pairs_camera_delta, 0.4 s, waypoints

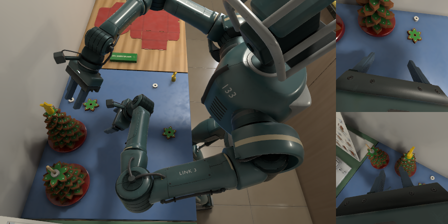R -298 -36 677, -51 77 38, -69 -63 35, 39. L -226 35 871, -68 27 68, 23 -81 54, 92. Base. Camera 829, 6 -55 -84

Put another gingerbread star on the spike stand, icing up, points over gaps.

R: position x=-4 y=-146 z=+44 rotation rx=+3.0 ry=+3.1 rz=-1.7 | L: position x=-108 y=-89 z=+72 rotation rx=+0.7 ry=+8.2 rz=+20.6 | base forward=+0 left=+0 turn_left=+0.0
